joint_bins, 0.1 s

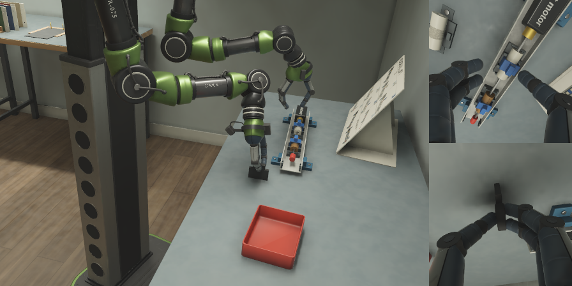R joints -50 5 84 -36 -101 -54, 408 55 52, 18 12 -98, -26 96 7, 6, tips 0 -11 145, 12 12 146, -12 12 146. L joints 25 -15 118 -9 -64 -167, 389 383 130, 0 0 -100, 79 61 0, 45, tips 0 32 146, 12 -30 147, -12 -30 147. Torso joints 794. Base. Camera 773 -929 671, -41 78 -47, 87 49 5

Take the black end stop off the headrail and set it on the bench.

128 128 128 128 128 128 14 128 128 128 128 130 128 128 130 128 128 128 128 128 128 128 91 128 128 128 128 128 128 128 128 128 128 128 128 128
